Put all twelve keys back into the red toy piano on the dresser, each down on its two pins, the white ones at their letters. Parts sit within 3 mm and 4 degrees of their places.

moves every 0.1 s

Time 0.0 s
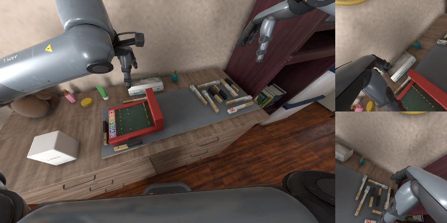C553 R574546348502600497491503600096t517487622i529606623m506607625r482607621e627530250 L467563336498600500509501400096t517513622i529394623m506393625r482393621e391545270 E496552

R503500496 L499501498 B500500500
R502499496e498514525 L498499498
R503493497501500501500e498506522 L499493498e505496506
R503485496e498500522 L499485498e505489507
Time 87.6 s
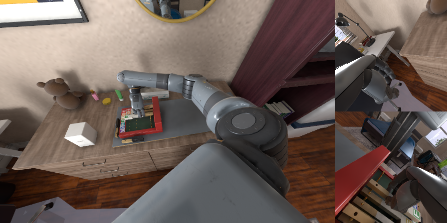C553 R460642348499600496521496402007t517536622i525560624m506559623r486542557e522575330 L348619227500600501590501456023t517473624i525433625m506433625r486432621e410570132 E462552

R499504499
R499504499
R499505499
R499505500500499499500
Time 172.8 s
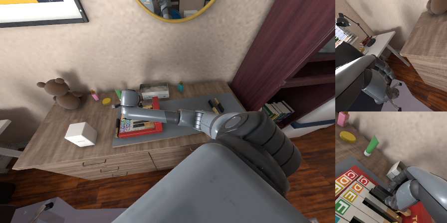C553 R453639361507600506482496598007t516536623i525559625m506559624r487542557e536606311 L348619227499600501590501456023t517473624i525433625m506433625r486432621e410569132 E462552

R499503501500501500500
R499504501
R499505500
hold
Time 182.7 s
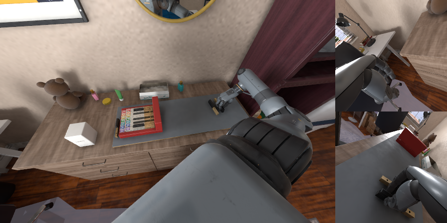C553 R594653371500600499402500481010t517533624i524558625m506559625r487540566e596581293 L348619227499600501590501456023t517473624i525433625m506433625r486432621e410569132 E462552

Rt502520493i499490496m500492496r500500497
Rt503526490i499487495m500489495
Ri499487495r500500497
Ri499486495m500489495r500500497
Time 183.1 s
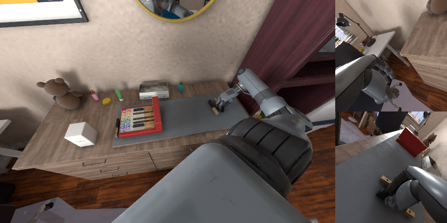C553 R594653371500600499402500481007t516535624i524558625m506559625r487540563e596581293 L348619227499600501590501456023t517473624i525433625m506433625r486432621e410569132 E462552

Rr500500497
Rr500500497
hold
Rr500501497
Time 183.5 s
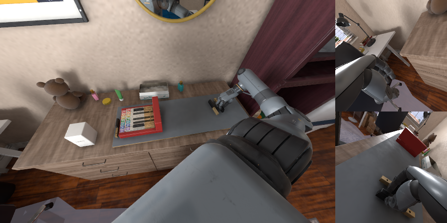C553 R594653371500600499402500481007t516535624i524558625m506558625r487540559e596581293 L348619227499600501590501456023t517473624i525433625m506433625r486432621e410569132 E462552

hold
hold
R488489499r500501499
R488482498
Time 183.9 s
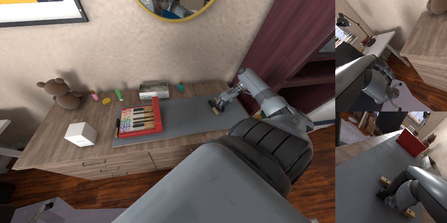C553 R594652371500600500402500480007t516535624i524558625m506558625r487542557e596581292 L348619227499600501590501456023t517473624i525433625m506433625r486432621e410569132 E462552

R489472498502497500500
R490464498
R489459497501499500500
R486458496501501500500e500487511
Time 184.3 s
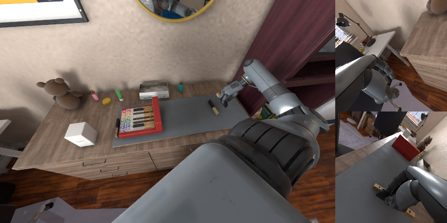C553 R594637370500600500402500482007t516535624i524558625m506558625r487542557e600576289 L348619227499600501590501456023t517473624i525433625m506433625r486432621e410569132 E462552

R478459494501505500500e503488504
R468463492500509500500e503493498
R457472489500512501500
R449481487501515501500
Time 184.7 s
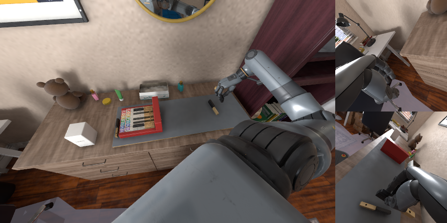C553 R580622367501600501400501498007t516535624i524558625m506558625r487542557e605572281 L348619227499600501590501456023t517473624i525433625m506433625r486432621e410569132 E462552

R447491486501517500500
R446498486501517500500e501505490
R445502486500516501500
R445502487500516501500
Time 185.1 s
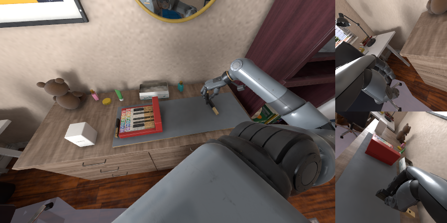C553 R557621362501600502403500523007t516535624i524558625m506558625r487542557e607574273 L348619227499600501590501456023t517473624i525433625m506433625r486432621e410569132 E462552

R445502487501517500500
R446502486501517499500
R446502486500517499500
R446502487500517500500
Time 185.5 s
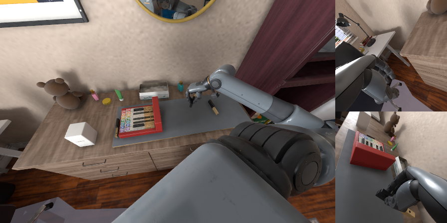C553 R534620356503600503412501547007t516535624i524558625m506558625r487542557e607574273 L348619227499600501590501456023t517473624i525433625m506433625r486432621e410569132 E462552

R445503487501516500500t505524491r500501499
R444503487501516499500
R444502487500517499500
R443502487500517500500
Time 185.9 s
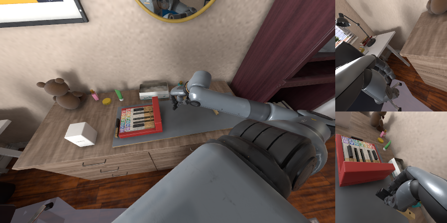C553 R511621350504600503426501567007t518535624i524558625m506558624r486543556e602576285 L348619227499600501590501456023t517473624i525433625m506433625r486432621e410569132 E462552

R443503487500516500500
R442503486500516500500e470522534
R442503487500516500500e463528531
R442502487500516500500
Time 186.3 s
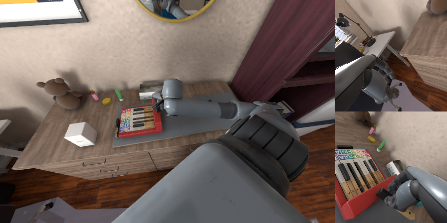C553 R488621345506600503445501583007t518535624i524558625m506558624r486543556e585585304 L348619227499600501590501456023t517473624i525433625m506433625r486432621e410569132 E462552

R442502487500517500500
R443502487500517500500
R446502488499516499500
R449502488499516499500
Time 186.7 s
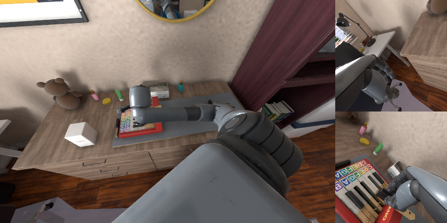C553 R467621340507600502465501593007t518535624i524558625m506558624r486543556e554598315 L348619227499600501590501456023t517473624i525433625m506433625r486432621e410569132 E462552

R457502490500514500500
R468502493500511500500t503523491i499485494
R481504496500507500500
R492508498
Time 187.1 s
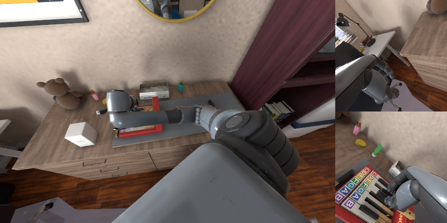C553 R453621336509600501481500598007t517535624i524558625m506558624r486543556e535601315 L348619227499600501590501456023t517473624i525433625m506433625r486432621e411569132 E462552

R497517499e524501498
R498526500e528502497
R498532500e529504494
R498532500e528504493
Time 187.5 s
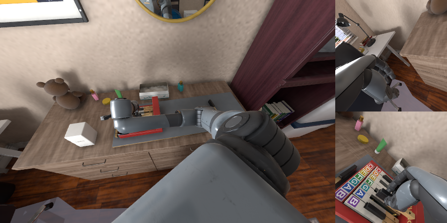C553 R453632336508600501481500598007t517535624i524558625m506558624r486543556e537603314 L348619227499600501590501456023t517473624i525433625m506433625r486432621e410569132 E462552

R499526500e526502495
R499517499e524500497
R499510500
hold
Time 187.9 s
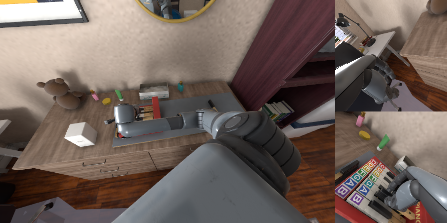C553 R453638336508600501481500598007t517535624i524558625m506558624r486543556e539604312 L348619227499600501590501456023t517473624i525433625m506433625r486432621e410569132 E462552

hold
R498501499499501500500
hold
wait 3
R498503500
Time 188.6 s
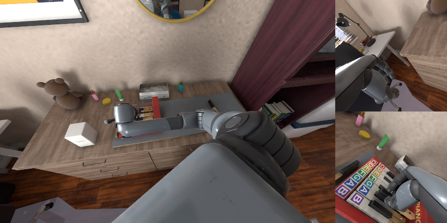C553 R453638336508600501482501598007t517535624i524558625m506558624r486543556e538605312 L348619227499600501590501456023t517473624i525433625m506433625r486432621e410569132 E462552

hold
hold
hold
R500503501502499501500
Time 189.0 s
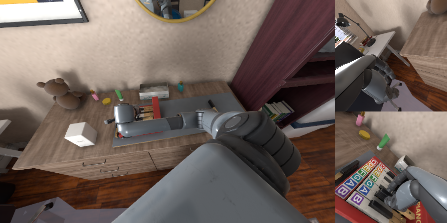C553 R453638336508600501482500598007t517535624i524558625m506558624r486543556e538605312 L348619227499600501590501456023t517473624i525433625m506433625r486432621e410569132 E462552

R500504501504498501500
R500505500
R499504500
Rt502523491m500490495
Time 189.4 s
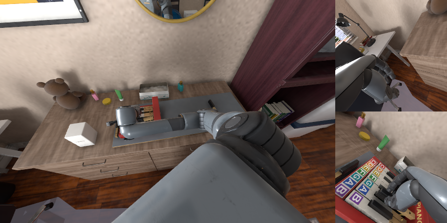C553 R453639337507600504480497598007t517535624i524558625m506558624r486543556e540605312 L348619227499600501590501456023t517473624i525433625m506433625r486432621e410569132 E462552

hold
hold
R498502500500501501500
hold
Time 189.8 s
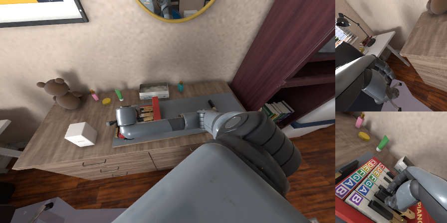C553 R453640337506600504481497598007t517535624i524558625m506558624r486543556e540605312 L348619227499600501590501456023t517473624i525433625m506433625r486432621e410569132 E462552

R498503499
R498505499
R499506500
R499506500
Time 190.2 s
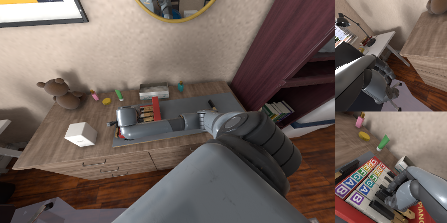C553 R453641337506600505481497598007t517535624i524558625m506558624r486543556e541605311 L348619227499600501590501456023t517473624i525433625m506433625r486432621e410569132 E462552

R499507500
R499507500
R499506500499500501500
R499505500499500503500
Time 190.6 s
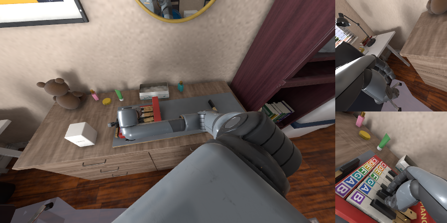C553 R453643337505600504481497598007t517535624i524558625m506558624r486543556e541605311 L348619227499600501590501456023t517473624i525433625m506433625r486432621e410569132 E462552

R500505500499500504500
R501505500499500504500
R501505500499501503500
hold
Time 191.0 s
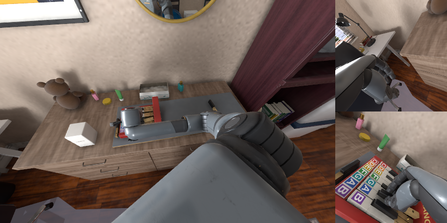C553 R454643337500600503481497598007t517535624i524558625m506558624r486543556e544606310 L348619227499600501590501456023t517473624i525433625m506433625r486432621e410569132 E462552

R498500499500500498500 L499501498500500500500
hold
hold
R499502500500500500500
